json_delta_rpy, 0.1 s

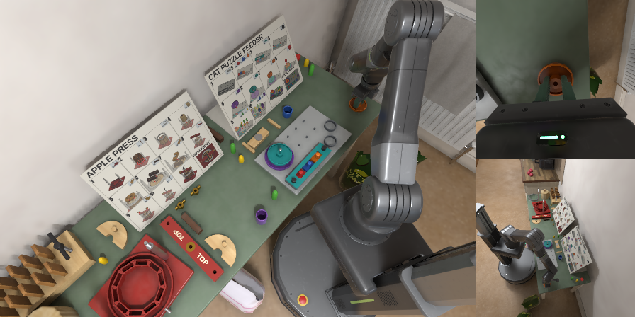R 500 -297 17, 0 0 -100, 26 -96 0, 22. Base. Camera -38 448 1068, 43 -15 -89, -39 -92 -3

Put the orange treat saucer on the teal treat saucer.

{"arm": {"position": {"x": 0.3, "y": 0.2, "z": 4.1}, "grip": 0.00}}
